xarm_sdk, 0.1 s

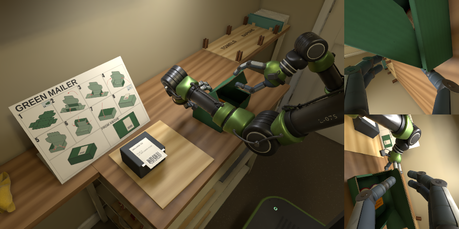R 481 51 251, 85 40 -34, 44 -18 88, 25, tips 0 -22 146, 12 21 146, -12 21 147. L 624 61 98, -15 -87 -47, 34 40 -85, 82, tips 0 50 145, 12 -49 147, -12 -48 146. Base. Camera 191 731 720, 49 -55 -68, -74 -67 1
right.set_servo_cartesian([481.4, 51.0, 251.3, 111.4, -19.3, 108.0])
right.set_gripper_position(170)
right.move_thumb(0.0, -21.7, 145.6)
right.move_index(11.5, 20.7, 146.4)
right.move_middle(-11.5, 20.7, 146.6)
left.set_servo_cartesian([624.1, 61.3, 97.9, -119.1, 13.7, 162.4])
left.set_gripper_position(550)
left.move_thumb(0.0, 50.0, 145.3)
left.move_index(11.5, -49.0, 146.8)
left.move_middle(-11.5, -48.4, 146.5)
base.move(0.0, 0.0, 0.0)

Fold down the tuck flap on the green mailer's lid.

right.set_servo_cartesian([506.3, 52.5, 236.1, 113.8, -20.1, 106.3])
right.set_gripper_position(111)
right.move_thumb(0.0, -16.7, 145.6)
right.move_index(11.5, 15.7, 146.4)
right.move_middle(-11.5, 15.7, 146.6)
left.set_servo_cartesian([624.9, 62.5, 97.9, -118.2, 12.1, 163.1])
left.set_gripper_position(549)
left.move_thumb(0.0, 50.6, 145.0)
left.move_index(11.5, -48.9, 146.5)
left.move_middle(-11.5, -48.8, 146.5)
base.move(0.1, 0.0, 0.0)
